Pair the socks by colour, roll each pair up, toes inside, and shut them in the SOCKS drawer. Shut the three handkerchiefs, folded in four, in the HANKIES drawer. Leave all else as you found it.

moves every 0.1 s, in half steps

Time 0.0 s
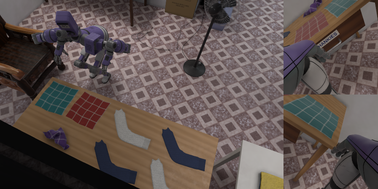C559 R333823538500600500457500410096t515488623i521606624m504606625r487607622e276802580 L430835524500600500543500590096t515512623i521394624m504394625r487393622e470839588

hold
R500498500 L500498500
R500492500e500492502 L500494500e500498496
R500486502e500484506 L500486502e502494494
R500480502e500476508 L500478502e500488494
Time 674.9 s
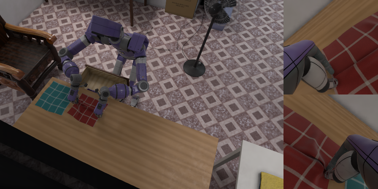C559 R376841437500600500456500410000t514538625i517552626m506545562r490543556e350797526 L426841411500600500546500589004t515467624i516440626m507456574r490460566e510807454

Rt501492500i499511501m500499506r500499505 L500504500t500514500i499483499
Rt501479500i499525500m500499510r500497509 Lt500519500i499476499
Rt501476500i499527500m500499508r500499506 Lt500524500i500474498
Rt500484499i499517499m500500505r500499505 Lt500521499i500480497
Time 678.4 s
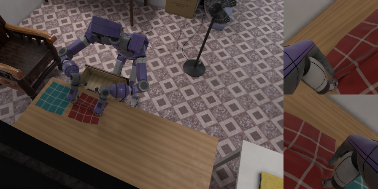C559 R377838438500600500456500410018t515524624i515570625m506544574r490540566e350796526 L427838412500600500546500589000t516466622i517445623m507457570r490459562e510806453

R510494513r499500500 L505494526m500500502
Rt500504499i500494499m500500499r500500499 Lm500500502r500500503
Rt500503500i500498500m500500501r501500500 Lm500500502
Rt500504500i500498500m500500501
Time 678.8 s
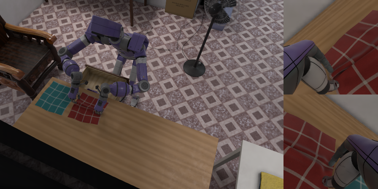C559 R378837440500600500456500410013t515527624i515566625m507543573r490540565e349796527 L427837416500600500546500589011t515472624i515435625m507457573r490460566e511806454

Rt500499501i500501501
R503498503t500502500i500498500 L501498508
R508496508t500499500i500499500 L504496518
R513496518t499500500 L509496529
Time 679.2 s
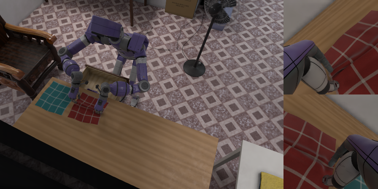C559 R379836440500600500456500410012t515528624i515566625m507543574r490540566e349796527 L428837417500600500546500589012t515473624i515434625m507457574r490460566e512806454

R518500527 L510500542
R522506530 L511506545
R520512530 L512512541
R513518520t501500500 L508520527
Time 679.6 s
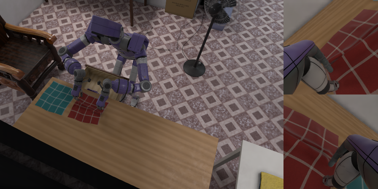C559 R383837447500600500456500410013t514527625i515566625m507543574r490540566e348797530 L430838426500600500546500589012t515473624i515434625m507457574r490460566e515809456

R506524508 L503522512
R501518502 L499518503
hold
R500502500
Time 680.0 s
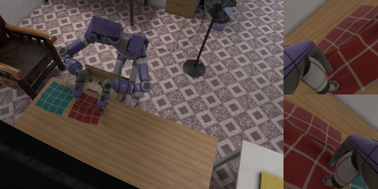C559 R384841448500600500456500410013t515527625i515566625m507543574r490540566e348799530 L430841428500600500546500589012t515473624i515434625m507457574r490460566e516811457

hold
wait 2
R500502500 L500502500
L500504500
R500504500
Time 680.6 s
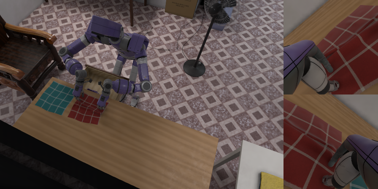C559 R384841448500600500456500410013t515527625i515566625m507543574r490540566e348799531 L430841428500600500546500589012t515472624i515434625m507457574r490460566e516811457

L500504500
R500504500
hold
L500504500
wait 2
L501504502
R501504506i499500500 L502504505
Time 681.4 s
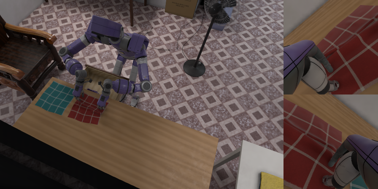C559 R384841448500600500456500410012t515527624i515566625m507543574r490540566e349799531 L430841428500600500546500589011t515472624i515434625m507457574r490460566e516811457

R503502512 L503504512t500501500
R504502518t499499500 L504504518
R503504523 L504504524
R503504527 L506504528i500500501
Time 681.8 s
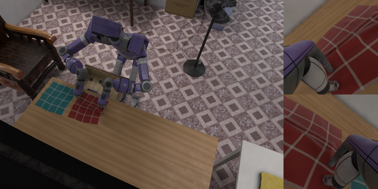C559 R385842452500600499456500410012t515528624i515567625m507543574r490540566e348800533 L431841432499600500546501589011t515472624i515434625m507457574r490460566e516812458

R504504529 L507504530t500502501
R505504531 L507506530
R507504530t500498500i500499500 L507506530t500499500
R504504529 L508506532t500499499i500502499
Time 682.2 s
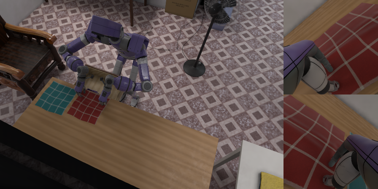C559 R386842458500600499456499410012t515528624i515567625m507543574r490540566e346800537 L432841439499600499546501589013t515473625i515432626m507457574r490460566e517813459

R504504529 L507506530
R505504526 L506506528
R504504524 L505504526
R504504518t500499501 L504504520i501502500
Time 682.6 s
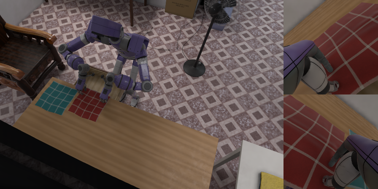C559 R386842463500600499456499410013t515527624i515567626m507543574r490540566e345800540 L433841444499600499546501589012t515473624i515433625m507457574r490460566e518814460

R501504513i501498500 L502504514
R501504508
hold
hold
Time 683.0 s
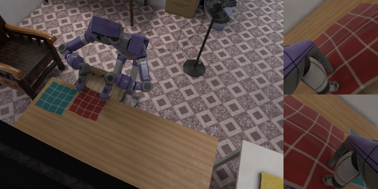C559 R387841464500600499456500410011t515528624i516566626m507543574r490540566e345800541 L434841445499600499546501589012t515472624i516434625m507457574r490460566e518815460

R501496502t500497500 L501496502
R501488502 L501490502
R500482500t500499500i499500500 L500482500i499500500
R499482498t500501500i499501500 L500482500i499499500
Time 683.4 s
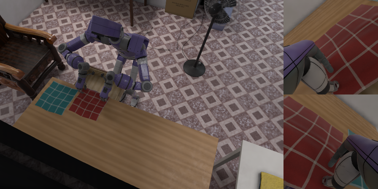C559 R387839465500600500456500410013t515526625i515565626m507543574r490540566e344799541 L434839446500600500546500589011t515472624i515435625m507457574r490460566e517814459

L500490500
R500496500
hold
R500500500
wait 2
R500502500
L500502500
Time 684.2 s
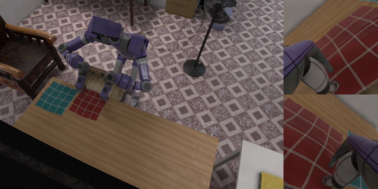C559 R387838464500600500456500410013t515527625i515566626m507543574r490540566e344799541 L434838446500600500546500589012t515472624i515434625m507457574r490460566e517814459

R500502500e502490504 Le506490504
R500502500e503482507 Le509482509
Re504480509 Le509478511
Re506480508 Le510478513
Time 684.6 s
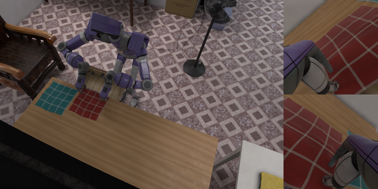C559 R387838465500600500456500410013t515527625i515566626m507543574r490540566e345796542 L434838446500600500546500589012t515472624i515434625m507457574r490460566e518810460

Re506478508 Le510476513
Re506476508 Le510474513
Re505478506 Le508476512
R500500500e505482506 L502500499e507480510
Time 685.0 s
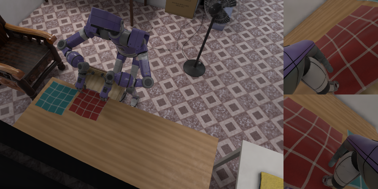C559 R387838464500600500456500410013t515527625i515566626m507543574r490540566e346791543 L434838445500600500546500589012t515472624i515434625m507457574r490460566e520805463

R500498500e504486505 Le505486506
Re502492504 L500498500
hold
hold
L500500500
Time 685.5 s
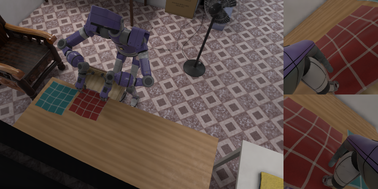C559 R387838464500600500456500410013t515527625i515566626m507543574r490540566e347789544 L434838445500600500546500589012t515472624i515434625m507457574r490460566e520803464

hold
hold
R501494502495500502500t500496500i500504500 L500496500495500502500t500506501i500494500
R500490504489500505500t500490500i500510500 L501490502489498505500t500511501i500489500
R499488507484498507500t500485500i500515500 L504486505484498509500t500515500i500485500
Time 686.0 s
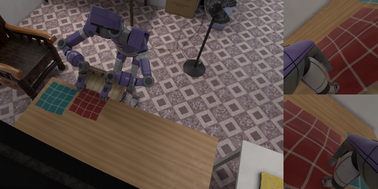C559 R387837465498600496456496410019t515523625i515570626m507544575r490540566e346789545 L434837445498600496545505589020t515478625i515428626m507457574r490460566e521803465

R501486506478498510500 L505486506479498512500
R501486508475498513500 L505486506474498511500
R500488511473498514500 L508488508473496512500
R501492513471498513500 L509492509471496513500
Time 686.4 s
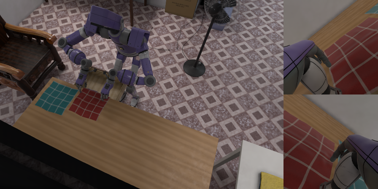C559 R386834466490597478459475412036t515512625i515582626m507544575r490540566e346791551 L435834446489597478542525587036t515488624i515418625m507457574r490460566e525805468

R502496514471498513500 L508496512471498513500
R504500518471498513500e500512530 L509500516473498512500e520514520
R506506524471496513500 L513506518473498512500e521516522
R509508529471496513500 L516510526471496513500e522520530
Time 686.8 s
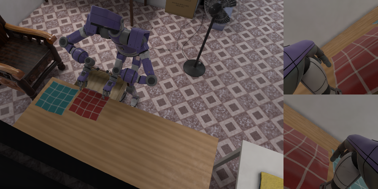C559 R387833469481588457464453419036t515511625i515582626m507544575r490540566e346794558 L437833449481588457537547580036t515489624i515418625m507457574r490460566e529809472

R510510533471498513500 L518510531471496513500
R511514535471498513500 L519512533471498513500
R514518536473498512500 L518518536473498512500
R517520538480498509500 L519522538478498510500
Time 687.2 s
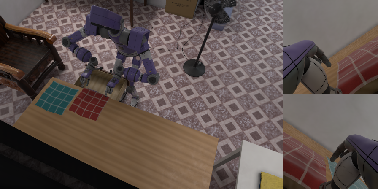C559 R389836476475575439471433431036t515511625i515582626m507544575r490540566e349798566 L441836455474575439530566569036t515489624i515418625m507457574r490460566e534814481

R516526537487498506500 L516526537487498506500
R514538531 L514538531495500502500e506512519
R509546520 L509546520
R501540502 L503540501
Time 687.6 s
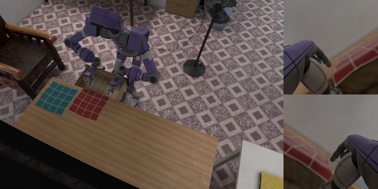C559 R392843483473570434474429435036t515511625i515582626m507544575r490540566e351803570 L443843462472570435528571564036t515489624i515418625m507457574r490460566e536817486

R494530485e504508485 L494530487
R490516478 L490516478
R488504479 L490504478
R494500485 L494500485
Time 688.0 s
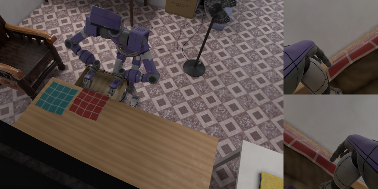C559 R390847479473570434474429435036t515511625i515582626m507544575r490540566e352804567 L442847458472570435528571565036t515489624i515418625m507457574r490460566e534817485

hold
R500498500
hold
hold
